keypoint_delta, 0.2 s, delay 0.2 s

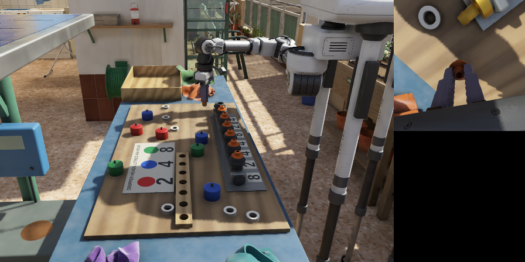R 34 478 1371, 0 100 0, -38 0 -93, 16. Base. Camera 548, 0 42 91, 100 0 0

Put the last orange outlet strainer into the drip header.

R531443435495500497505500506
